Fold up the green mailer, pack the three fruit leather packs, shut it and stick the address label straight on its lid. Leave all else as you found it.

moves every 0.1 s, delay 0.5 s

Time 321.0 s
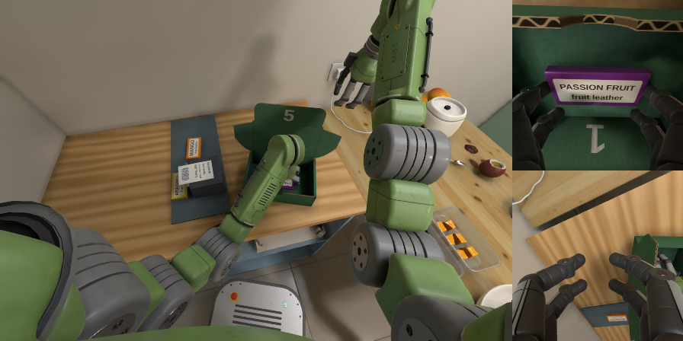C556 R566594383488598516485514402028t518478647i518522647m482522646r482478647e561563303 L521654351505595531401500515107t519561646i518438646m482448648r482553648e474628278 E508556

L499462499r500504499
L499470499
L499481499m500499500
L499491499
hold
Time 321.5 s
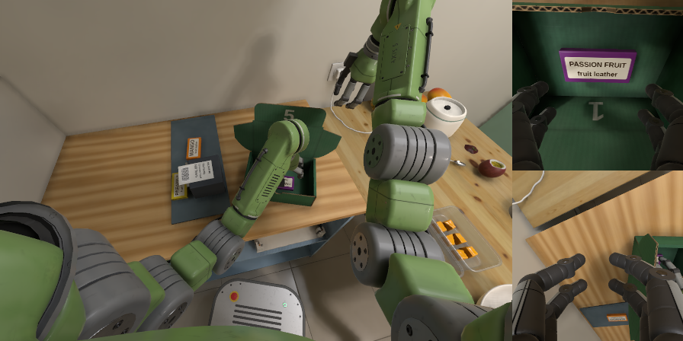C556 R566594383488598516485514402028t518478647i518522647m482522646r482478647e561563303 L521640351505595531401500515119t519567647i518432646m482436647r482564647e477622281 E508556

hold
hold
B499500500
B490500500
B475500500
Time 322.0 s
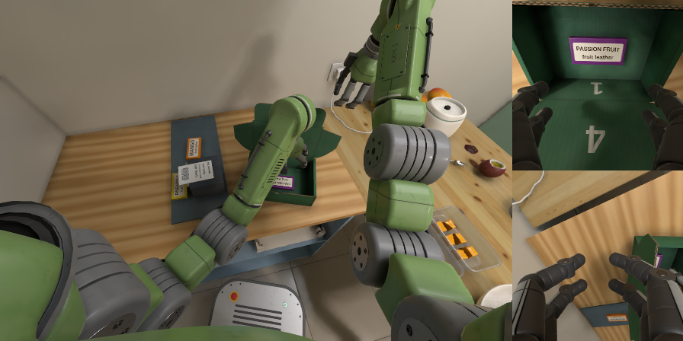C556 R566594383488598516485514402028t518478647i518522647m482522646r482478647e561563303 L521626351505595531401500515119t519568647i518433646m482433646r482567646e479613284 E508556

B461500500
B454500500
B455500500
B465500500
B483500500
hold
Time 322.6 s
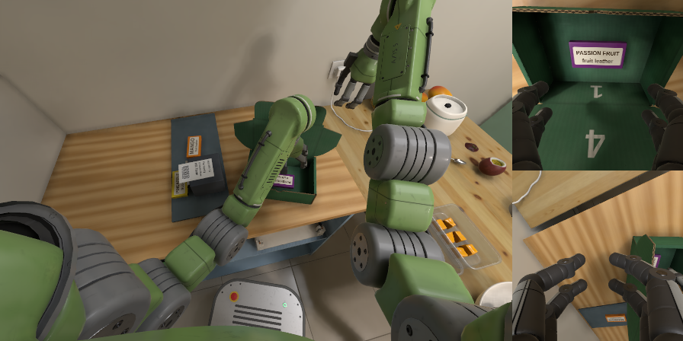C556 R566595382488598515485513402028t518478647i518522647m482522646r482478647e561563300 L521628350504595530401500515119t519568647i518433646m482433647r482567646e478613280 E508556

hold
hold
hold
hold
hold
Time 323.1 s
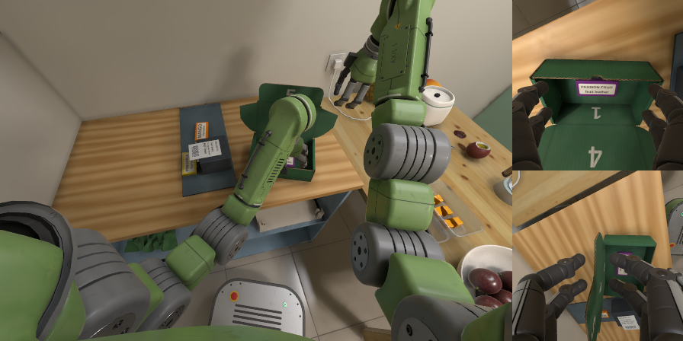C555 R566592385488598517485515402028t518478647i518522647m482522646r482478647e562564308 L521626353505595532401500515119t519568647i518433646m482433647r482567646e480613288 E508556

hold
hold
hold
L489499503500504500500t500501500i500498500m500499500r500502500
L477498505500508500500t500506500i500493500m500493500r500507500
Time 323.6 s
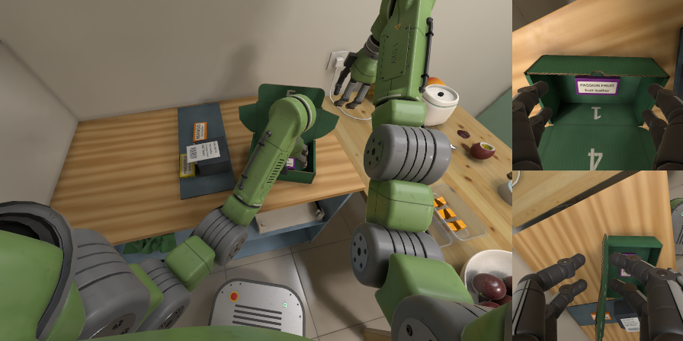C556 R566593383488598516485514402028t518478647i518522647m482522646r482478647e561563302 L521627351505595530401500515119t519568647i518433646m482433647r482567646e479613283 E508556

L464498510500513500500m500494500
L455498515500517500500
L451499517500518500500
L450499518500518500500
L451498517500518500500
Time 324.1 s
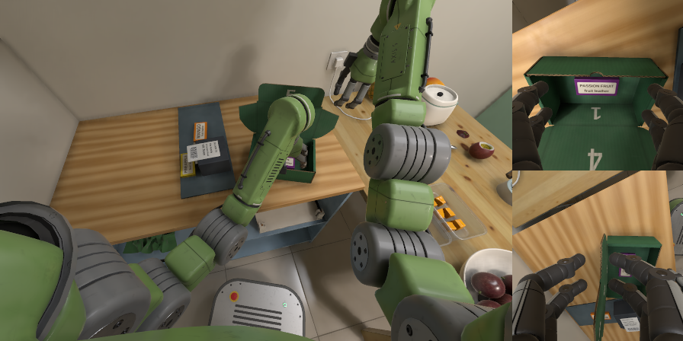C556 R566594383488598516485514402028t518478647i518522647m482522646r482478647e561563303 L519627352505595530401500517120t519568647i518432646m482432646r482568646e478613283 E508556

L451499516500518500500
L452500514501519500500
L453501512501519501500
L454505508500518501500
L455507504500518500500
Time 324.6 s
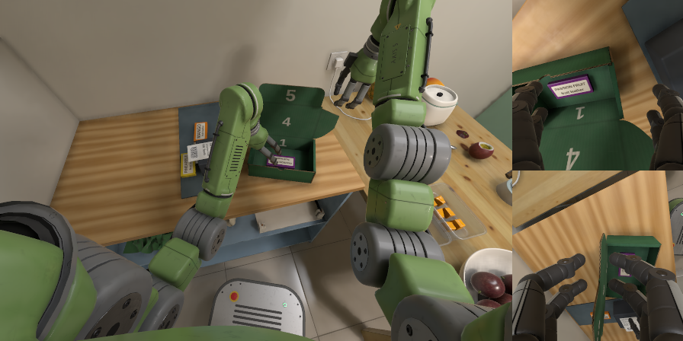C556 R566594383488598516485514402028t518478647i518522647m482522646r482478647e561563303 L497626360514595527411500545126t519574647i518426646m482426646r482574646e466614286 E508556

L457510500501518500500
L457510498501518501500
L457511498500518501500
L457510498500518501500
L458511498500518501500
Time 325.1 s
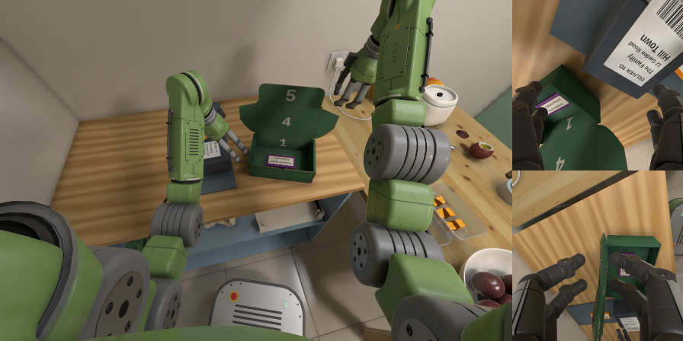C556 R566593383488598516485514402028t518478647i518522647m482522646r482478647e561563303 L472627368523595521432500573126t519574647i518426646m482426646r482574646e454610290 E508556

L460511498501518500500
L470507499501513500500
L482504499500508501500
L493501498
hold
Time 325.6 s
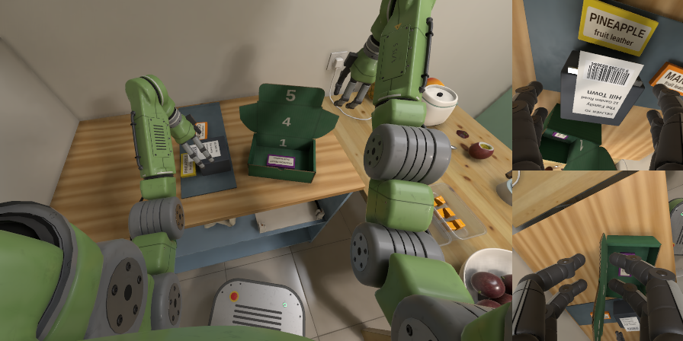C556 R566593383488598516485514402028t518478647i518522647m482522646r482478647e561563303 L448633368529595512461500592126t519574647i518426646m482426646r482574646e444605291 E508556

hold
hold
hold
hold
hold
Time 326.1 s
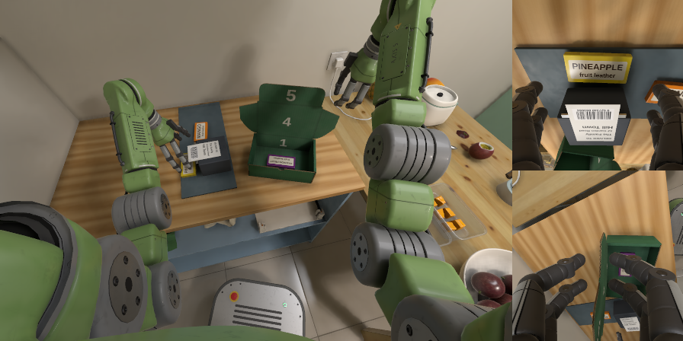C556 R566593383488598516485514402028t518478647i518522647m482522646r482478647e562563303 L435637367530595506481500598126t519574647i518426646m482426646r482574646e438601293 E508556

L501499499
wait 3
L502510499t500497501i500502501m500502501r500498501
L504522500501501500500t500495502i500508503m500508503r500492503
L506531500t500498500i500503500m500502500r500497500
L506532500t500499500i500502501m500502501r500498501
L504527500t500496501i500506502m500506502r500494502
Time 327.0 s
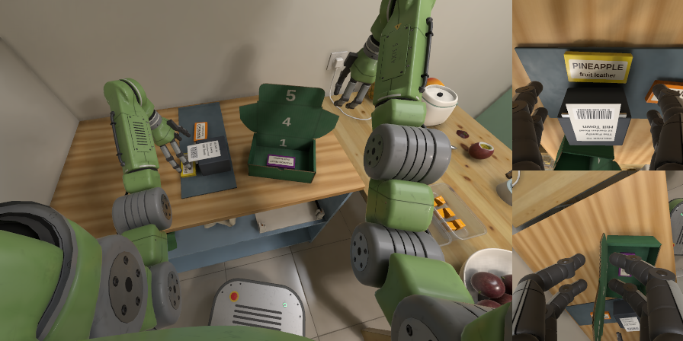C556 R566593383488598516485514402028t518478647i518522647m482522646r482478647e561563303 L435637367530595506480500598126t519574647i518426646m482426646r482574646e438601293 E508556

L502517499t500501499i500499499m500499499r500501499
L501508499t500498501i500505501m500504501r500495501
Lt500497501i500506501m500505501r500494501
L501501498t500495501m500507501
Li500507502m500506501r500495501e500486498
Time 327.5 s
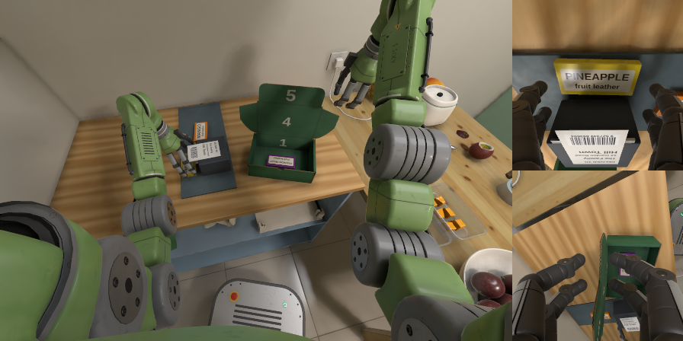C556 R566593383488598516485514402028t518478647i518522647m482522646r482478647e561563303 L437649368530595506481500598124t519571647i518430648m482430648r482570648e439609292 E508556

Lt500497500i500507501m500504500r500497500
Lt500497500i500508501r500497500
Lt500496500i500509501m500503500r500497500
L500500499t500496500i500509501m500503500r500497500
Lt500496500i500509501m500503500r500497499
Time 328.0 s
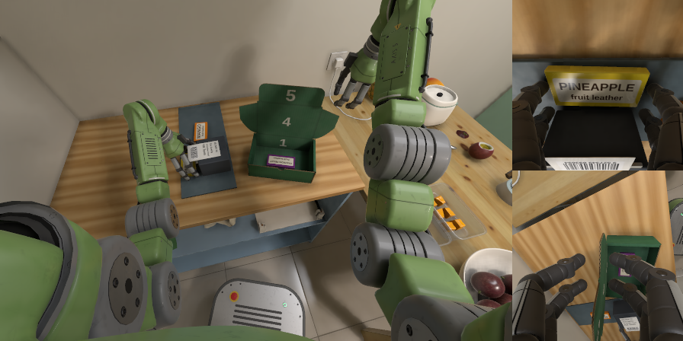C556 R566593383488598516485514402028t518478647i518522647m482522646r482478647e561563303 L437654368530595506481500598118t519567648i518433648m482436649r482563649e440611292 E508556

L500500499t500496500i500509501m500503500r500497499
L500498499t500496500m500503499r500497499
L496493498t500496500i500509501m500504500r500497500
L491485496t500494500i500509500m500504499r500497499
L485471494t500493500i500509500m500504499r500497499
L482459494t500492500
L489452496500499500500i500510501r500499500
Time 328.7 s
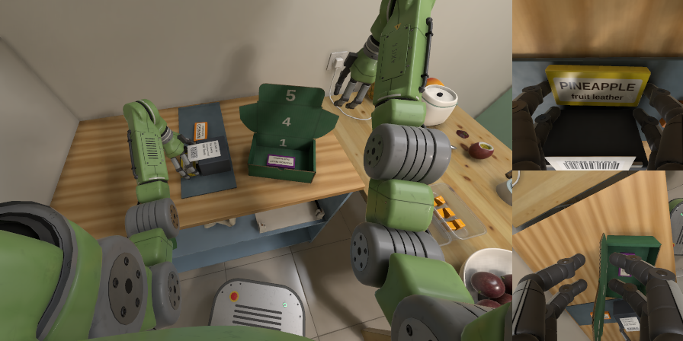C556 R566593383488598516485514402028t518478647i518522647m482522646r482478647e561563303 L437654368530595506481500598108t519561648i518438648m482443649r482556649e440611292 E508556

L503453498500497500500t500494501i500509501m500499500
L523464501500491500500t500496501i500507501m500496500r500503500
L539478503499486500500t500497501i500506501m500495500r500505500
L547490503499483500500t500498500i500504500m500494499r500506499
L549497503500482500500i500503500
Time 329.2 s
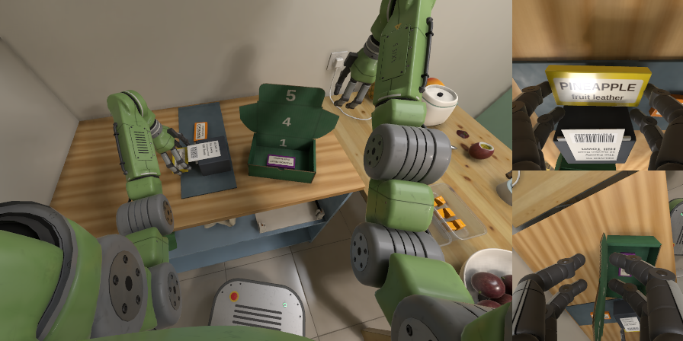C556 R566593383488598516485514402028t518478647i518522647m482522646r482478647e562563303 L432643366530595507481499598106t519561647i518439647m482449648r482551648e437605292 E508556

L550500503500482499500t500496501i500505501m500499500r500501500
L549499503500482499500i500506501m500501500r500499500
L548499503500482500500t500495501i500507501m500503500r500497500
L548499503500483500500t500493501i500510502m500505501r500495501
L549499503500483499500r500495501
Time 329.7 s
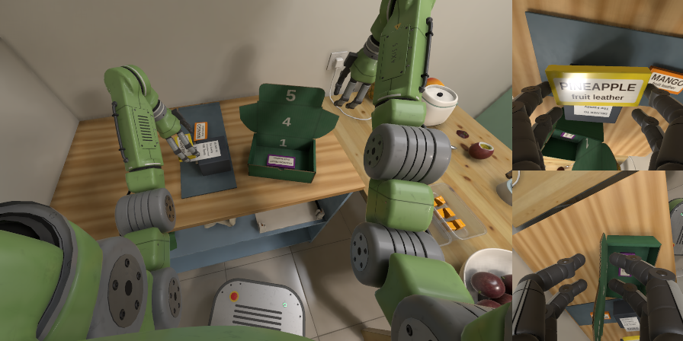C556 R566593383488598516485514402028t518478647i518522647m482522646r482478647e561563303 L444627367528595512463500593107t519561647i518439647m482445648r482555648e442600292 E508556

L548498503501482499500t500491500i500513501m500506500r500494500
L548499503501482500500
L548499503500482500500
L548498503500482499500t500493501i500510501m500499500r500501500
L548498503500482499500t500495501i500508501m500496500r500504500
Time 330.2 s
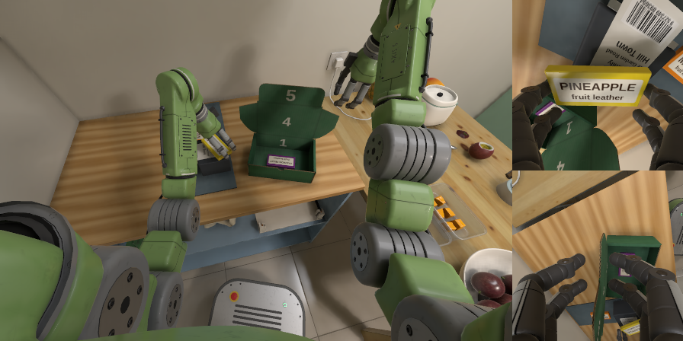C556 R566593383488598516485514402028t518478647i518522647m482522646r482478647e561563303 L471627370522595520434499575106t519561647i518439646m482445647r482555648e454610293 E508556

L548499504500482499500i500507501m500495500r500505500
L548501504501482500500t500496501i500506501m500495500r500505500
L546508503501483500500i500505501m500496500r500504500
L540518502500485499500m500496499r500503499
L525533501500491499500t500496500i500504500r500503499
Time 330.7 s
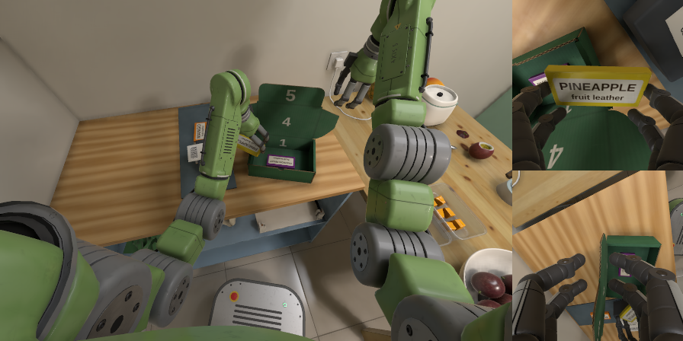C556 R566593383488598516485514402028t518478647i518522647m482522646r482478647e561563303 L497627372514595527413499549105t519560646i518439646m482451648r482549648e468613296 E508556

L511543500501496499500t500497500
L502542499i500504501
L498533499m500499500
L497522498500500499500
L498513498t500496501i500507501m500502500r500498500
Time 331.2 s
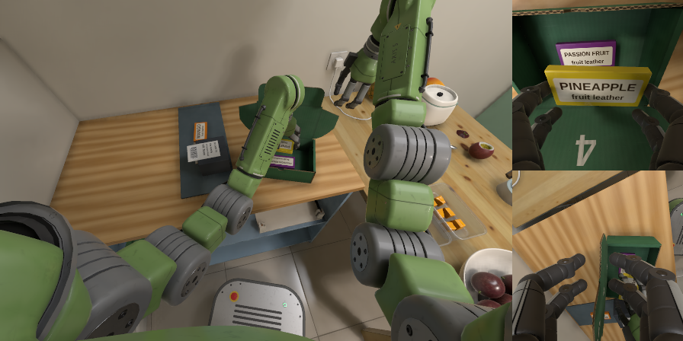C556 R566594383488598516485514402028t518478647i518522647m482522646r482478647e561563303 L521631375505595530402499519106t519561647i518439646m482445648r482555648e483612300 E508556

L498505499t500493501i500511501m500506500r500495500
Lt500492501i500513501m500508501r500493501
Li500511502m500505501r500495501e499487499
L499499499t500494501i500508501m500500501r500499500
Lt500495501i500507501m500497500r500503500e499486499
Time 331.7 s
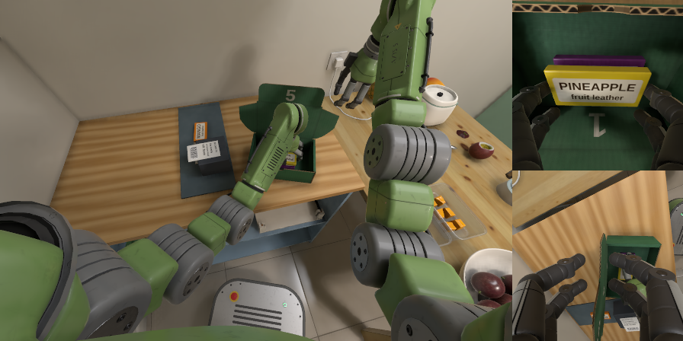C556 R566593383488598516485514402028t518478647i518522647m482522646r482478647e561563303 L525650375504595531401499515107t519561646i518438646m482443647r482557647e482619295 E508556

Lt500496501i500506501m500496500r500504500e499486499
Li500505501r500504500
L498499499t500496500m500497499
Lm500497499r500503499e499487499
Lt500497500i500504500e499487499
hold
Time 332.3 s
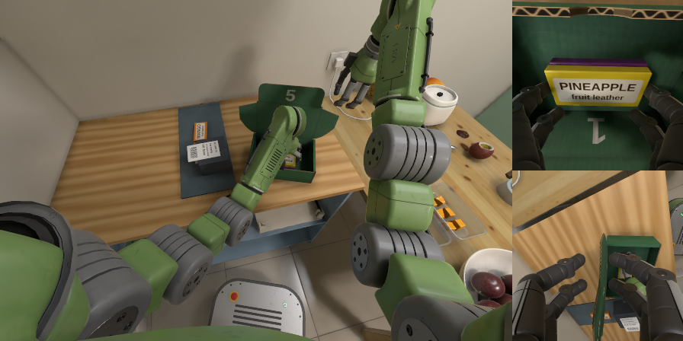C556 R566594383488598516485514402028t518478647i518522647m482522646r482478647e561563303 L525652375505595531401500515106t519561646i518439646m482447648r482552647e482619295 E508556

hold
L500498499t500499500i500502500
Lt500501500i500500501r500499500
L499497499i500499500r500501500
L499495499t500502500i500499500m500498500r500502500
L499487499t500502500i500498500m500497500r500503500
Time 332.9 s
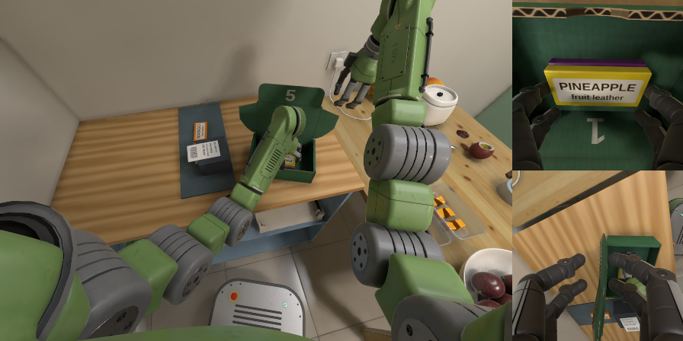C556 R566594383488598516485514402028t518478647i518522647m482522646r482478647e561563303 L524652375505595531401500515107t519561646i518438646m482443647r482557647e482620295 E508556

L499477499t500503500i500497500m500496500r500503500
L497464499t500505500i500494500m500492500r500508500
L492456500t500503501i500497501
L480459502499498500500i500500501
L466470503498497500500
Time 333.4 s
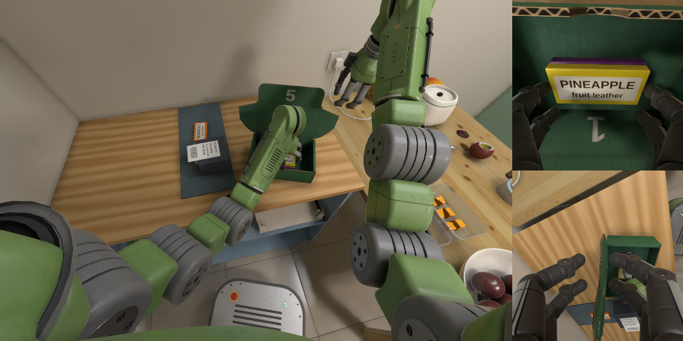C556 R566594383488598516485514402028t518478647i518522647m482522646r482478647e561563303 L524651375505595531401500515109t519562646i518437646m482443647r482557647e482619295 E508556

L456483504498497501500t500499500
L450491505498497501500
L449496505498496500500
L449496504498496500500
L450496504498497501500
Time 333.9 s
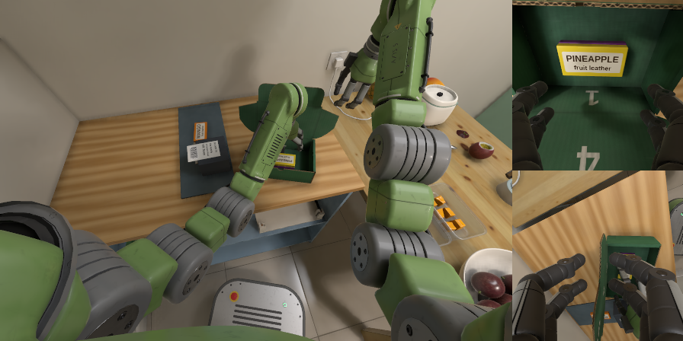C556 R566594383488598516485514402028t518478647i518522647m482522646r482478647e561563303 L520633375505595531401500514120t519568647i518432646m482434647r482566647e482613300 E508556

L450496505498497501500
L450497506498496500500
L450498508498496500500
L453501514498496501500
L457504521498496501500
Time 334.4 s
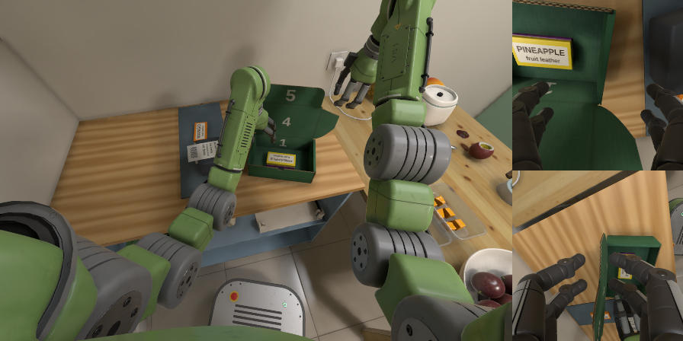C556 R566594383488598516485514402028t518478647i518522647m482522646r482478647e561563303 L495627378503596528400501508117t519566647i518433647m482434647r482566647e471612301 E508556

L461508527498495501500
L464511531498495500500
L467512534498495500500
L468511534499495500500
L467511534499495501500
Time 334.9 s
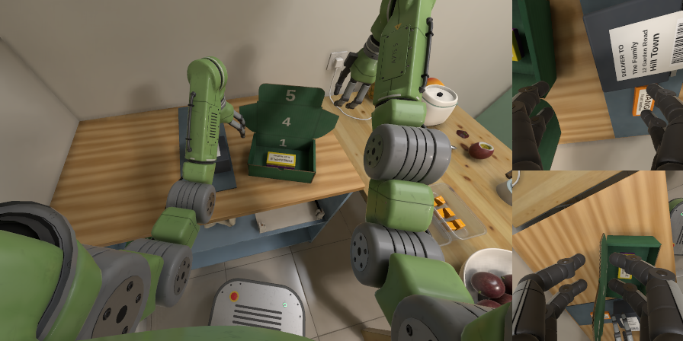C556 R566593383488598516485514402028t518478647i518522647m482522646r482478647e561563303 L469627383501597524400501502117t519567647i518433647m482434647r482566647e460609305 E508556

L469511532499496501500
L478508524500497500500
L488504514501498500500
L495501506
hold
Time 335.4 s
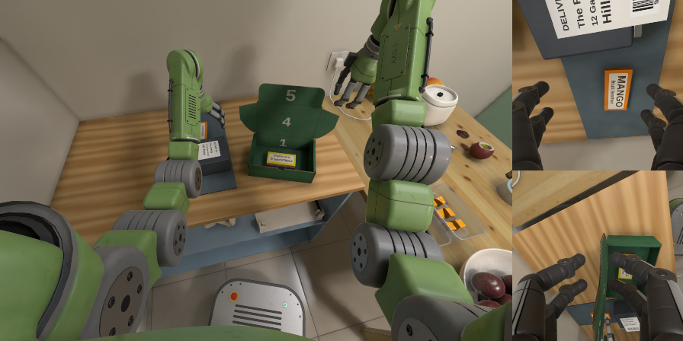C556 R566594383488598516485514402028t518478647i518522647m482522646r482478647e561563303 L449633400499598519400500493117t519567647i518433647m482434647r482566647e451603317 E508556

hold
hold
hold
hold
L501499498
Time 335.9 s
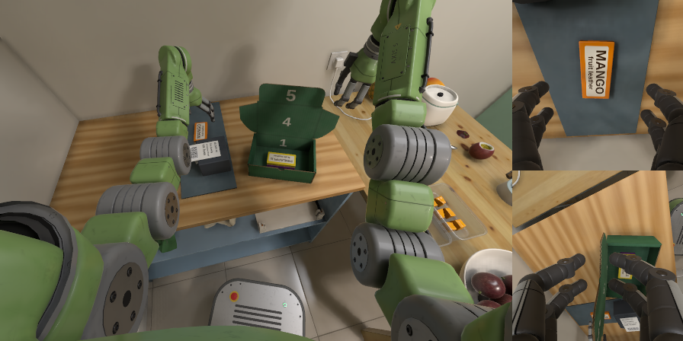C556 R566593383488598516485514402028t518478647i518522647m482522646r482478647e561563303 L439637412498599517401500488117t519567647i518433647m482434647r482566647e446592325 E508556

hold
hold
L501499498
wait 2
L500503499t500495500i500505500m500505500r500495500
L500508499t500489500i500511500m500511500r500489500
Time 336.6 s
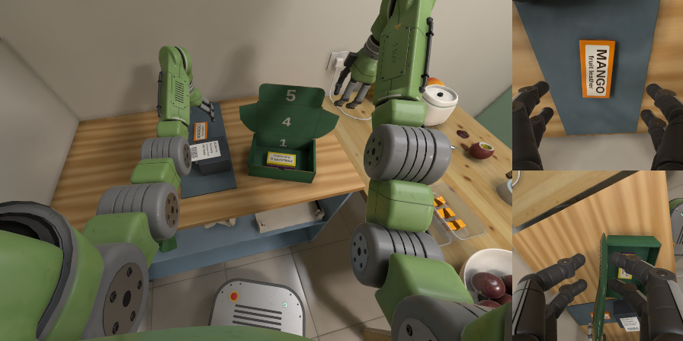C556 R566593383488598516485514402028t518478647i518522647m482522646r482478647e561563303 L439637412498598518401500488117t519567647i518433647m482434647r482566647e446593325 E508556

L500512499t500489500i500512500m500511500r500489500
L500513500t500492500i500511500m500511500r500489500
L500514500t500495500i500512500m500511500r500489500
L500514500t500496500i500512500m500511500r500488500
L500514499t500495500i500510500m500510500r500490500
L500514500t500493500i500505500m500504500r500495500
L500514500t500491500i500503500m500503500r500497500
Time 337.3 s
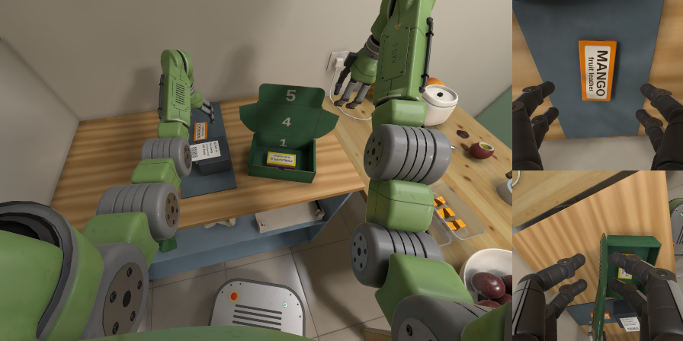C556 R566593383488598516485514402028t518478647i518522647m482522646r482478647e561563303 L439641412498598517401500488099t519557647i518442647m482443647r482557647e446594325 E508556

L500514499t500501500i500504500m500504500r500496500
L500510499t500498500i500510499m500511499r500490499
L500506498i500500499m500501500r500500499
L500502499t500495500i500497500m500498500r500502500
hold
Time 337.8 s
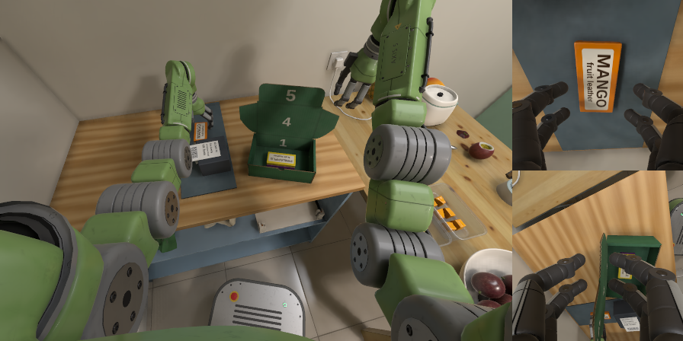C556 R566593383488598516485514402028t518478647i518522647m482522646r482478647e561563303 L439649413498598517401500488076t519549647i518457647m482457647r482543647e446595325 E508556

Li500495501
Lr500501500
Lt500497500i500502501m500503500r500497500
Lt500492500i500505500m500509500r500491500
L501500498500500500500t500489500m500511500r500489500
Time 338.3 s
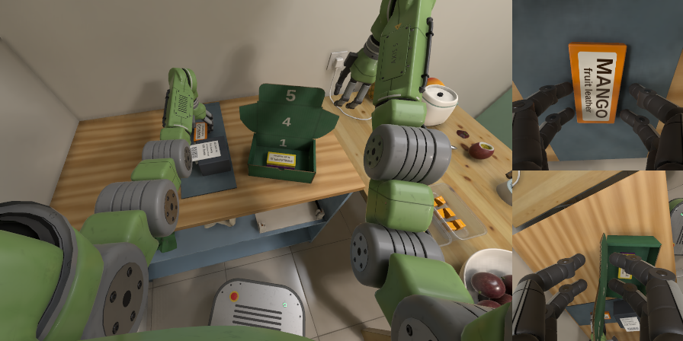C556 R566593383488598516485514402028t518478647i518522647m482522646r482478647e561563303 L439654413498598517401500488066t519544647i518462646m482461647r482539646e446595325 E508556

Lt500495500i500505500m500505500r500495500
Lt500495500i500505500m500504500r500496500
Lt500500499i500505500m500500499r500501500
Li500505500
Lt500498500i500502500m500503500r500497500
Lt500493499i500506499m500508499r500491498
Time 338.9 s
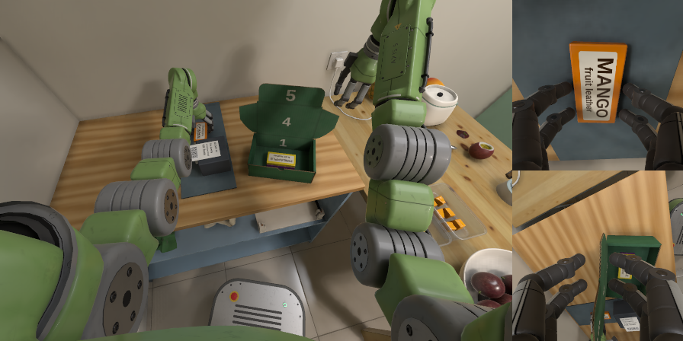C556 R566593383488598516485514402028t518478647i518522647m482522646r482478647e561563303 L439654414498598517401500488058t519536647i518462646m482465647r482535647e446595325 E508556

Lt500492499i500508499m500510499r500489498
L499498498r500491498
L500491498i500509499m500510498
L500481498
L501466497m500506499r500495500
L503455495500501500500
L513455488500502500500
L523464479499502500500
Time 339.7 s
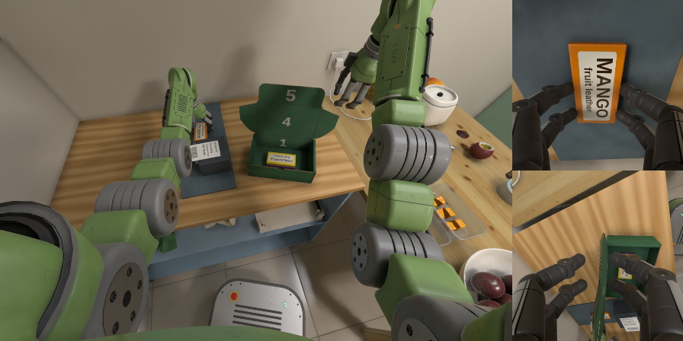C556 R566593383488598516485514402028t518478647i518522647m482522646r482478647e561563303 L439654414498598517401500488051t519532646i518465646m482467647r482532646e446595325 E508556

L532479471499503500500
L537491467499504500500
L539498465499504500500
L540499465499504500500
L539499465499504500500
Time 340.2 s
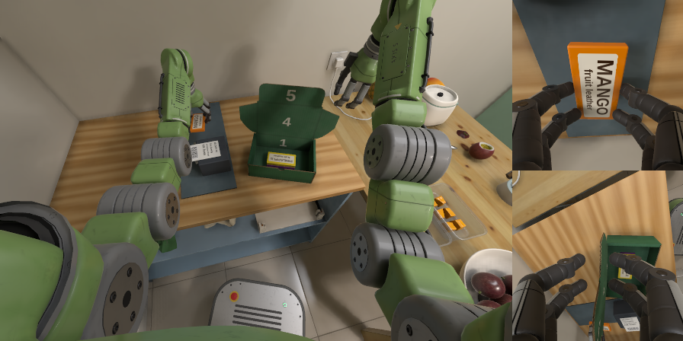C556 R566593383488598516485514402028t518478647i518522647m482522646r482478647e561563303 L441637411498598518401500490051t519533647i518466646m482471646r482528646e447594325 E508556

L539499466499504500500
L541499469499504500500m500504499r500496499
L544498472499504500500
L547497478499504500500
L549496484499504500500
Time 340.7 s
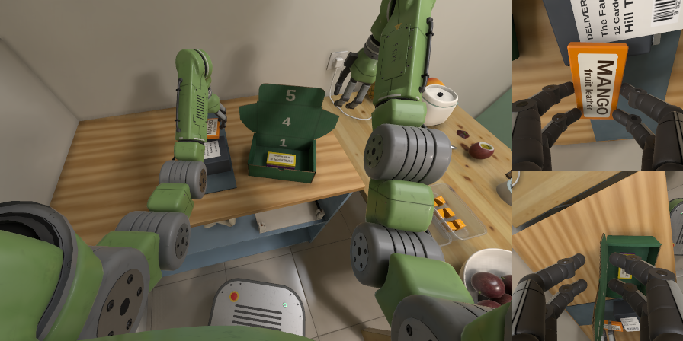C556 R566593383488598516485514402028t518478647i518522647m482522646r482478647e561563303 L460632395499598518400500496051t519533647i518466646m482471646r482528646e456605315 E508556

L549495489499504499500
L550493492500504499500
L550493494500504500500
L549494493500504500500
L548499493500504499500
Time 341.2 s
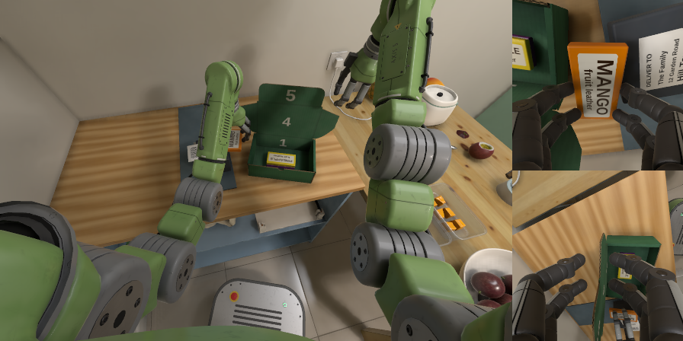C556 R566593383488598516485514402028t518478647i518522647m482522646r482478647e561563303 L482631380500598518400500503051t519533647i518466646m482471646r482528646e466609305 E508556

L545506493500504499500
L532522494500503499500
L518537496501502499500
L507539498
L500531499
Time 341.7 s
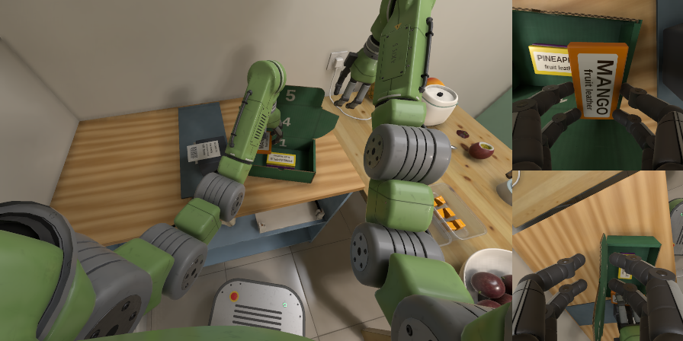C556 R566594383488598516485514402028t518478647i518522647m482522646r482478647e561563303 L509629376501599517401499510051t519533647i518466646m482471646r482528646e479605305 E508556

L498521499
L498513499
L498504499
L498501498
Le498488499
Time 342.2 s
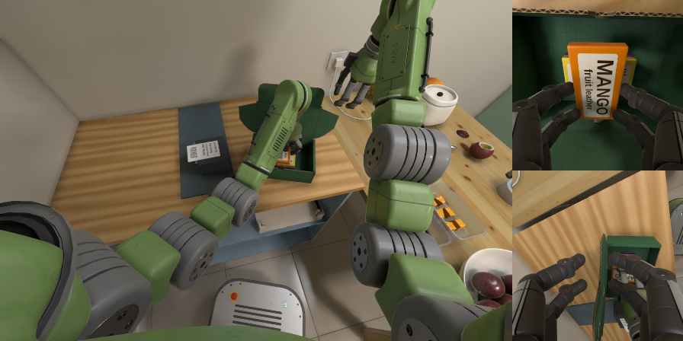C556 R566594383488598516485514402028t518478647i518522647m482522646r482478647e561563303 L525642374502599517401499515051t519533647i518466646m482471646r482528646e485611303 E508556

Le499487499
hold
hold
L499499499t500496499i500506499m500503499r500497499
L499496499t500499500i500502500m500501500r500499500
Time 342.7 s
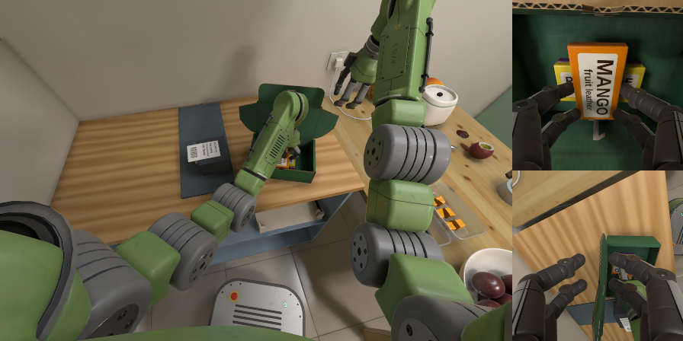C556 R566594383488598516485514402028t518478647i518522647m482522646r482478647e561563303 L525648374503598518401500515051t519532646i518466646m482471646r482528646e484614302 E508556

L499488499t500501500i500499500m500499500r500501500
L499480499t500501500i500499500m500498500r500502500
L499464500t500502500i500498500m500497500r500503500
R499499498 L499455499t500503500i500497500m500495500r500505500
L500459499t500506500i500494500m500491501r500510501
L500470499i500496500
L499484499i500498500
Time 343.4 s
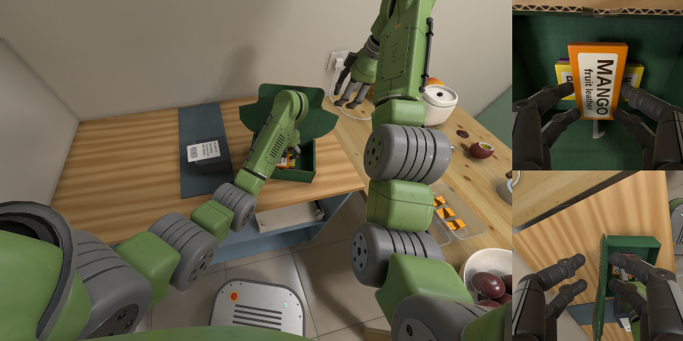C556 R566594383488598516485514402028t518478647i518522647m482522646r482478647e561563303 L524647374503598517401500515053t519533647i518465647m482471646r482528646e484613302 E508556

Lm500497500r500503500
Lr500502500
hold
hold
hold
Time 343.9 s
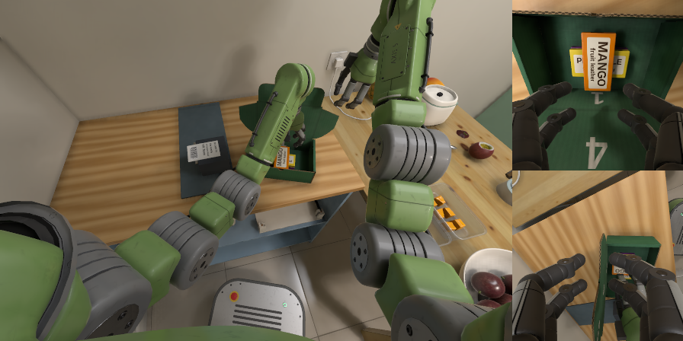C556 R566594383488598516485514402028t518478647i518522647m482522646r482478647e561563303 L525628374503598518401500515063t519539647i518460647m482463647r482536647e487604306 E508556

L498499498
L497499498
hold
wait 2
R499499499 L494495499500504501500t500494500i500506500m500506500r500494500
R498500499 L487491498500509501500t500489500i500511500m500511500r500489500
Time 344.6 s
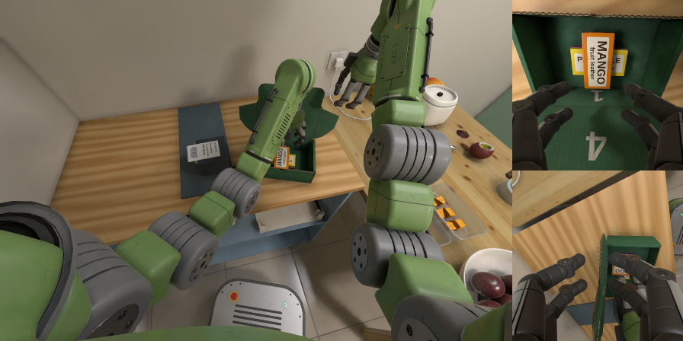C556 R566594383488598516485514402028t518478647i518522647m482522646r482478647e561563303 L524627374503598517401500515064t519540647i518460647m482460647r482540647e487603306 E508556

R497500500 L480487498501513501500t500488500i500512500m500512500r500488500
R497501500499500500500 L476483498501516501500t500488500i500512500m500512500r500488500
R497501500 L474481498501518501500t500497499i500504499m500504499r500495499
R497502500 L474482497501519501500t500489497i500516496m500516496r500483496
R497502500 L474482498501518502500t500497500i500504500m500504500r500496500
R498502500499500500500 L474482498500518502500t500493499i500509498m500509498r500491498
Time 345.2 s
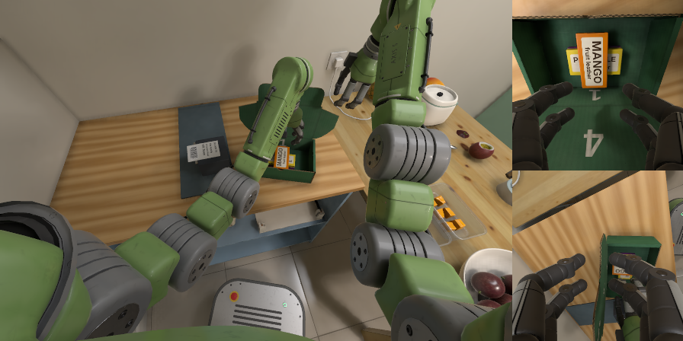C556 R566594383488598516485514402028t518478647i518522647m482522646r482478647e561563303 L522625374503598517402499521055t519535647i518464647m482464647r482536647e485602306 E508556

R498502500 L474482498500518502500t500486496i500519493m500519493r500481493
R498502499 L474482498501518502500t500501501i500498501m500498501r500503501
R498502499 L475482499501518501500m500493503
R498502499500499500500 L477483500501518501500
R498502499 L480484503501518502500
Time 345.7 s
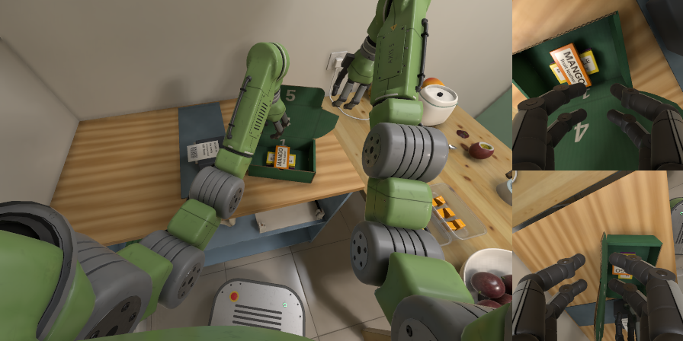C556 R565595384488598515485513402028t518478647i518522647m482522646r482478647e561563304 L509616374507598518414497551024t519520645i518481645m482481645r482518645e477596303 E508556

R498502499 L483486506501518502500
R498503499 L486488509501518501500
R498503499499500500500 L489489511501519501500
R499503499 L489489511501519502500
R499502499 L489489511501518502500
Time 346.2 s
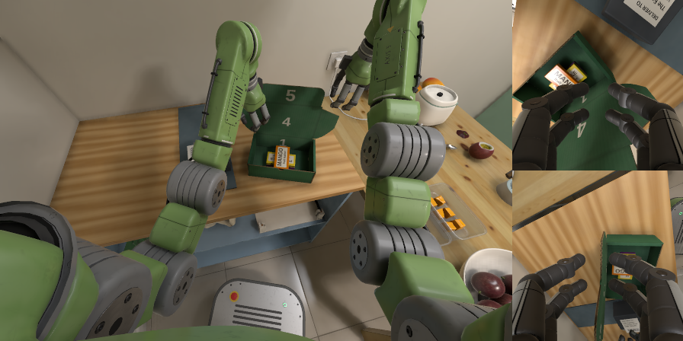C556 R564597384488598514486512402028t518478647i518522647m482522646r482478647e560564305 L496607374510598516437494577024t519521646i518480646m482480646r482520646e469587301 E508556

R499502499 L489489511502518501500
R498502498 L490489512502518501500
R498503498 L492489514502518501500
R499503499 L497491517501518501500
R499503499 L507499523501516501500
